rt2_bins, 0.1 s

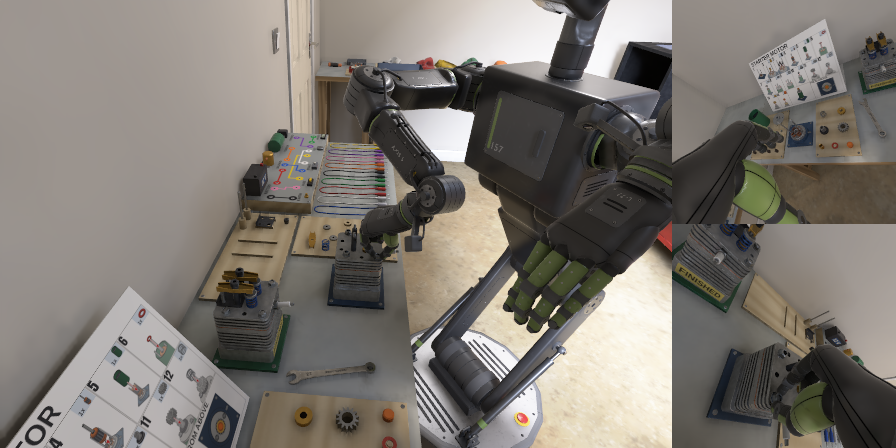R 407 -18 132, -18 -18 -97, 67 -74 2, 1, tips 15 36 124, 16 59 125, 7 45 63, -10 42 56, -22 41 51. L 405 345 339, 0 0 -100, -100 0 0, 96, tips 15 12 123, 21 -106 124, 4 -106 125, -13 -107 122, -28 -104 102. Base. Camera 780 530 652, -36 -74 -56, -90 43 2

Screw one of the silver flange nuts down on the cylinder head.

0 128 128 128 129 128 143 255 128 125 129 128 132 129 128 128 128 128 128 128 128 128 128 128 128 128 128 128 128 0 128 128 128 128 128 128 128 128 128 128 128 128 128 128 128 128 128 128
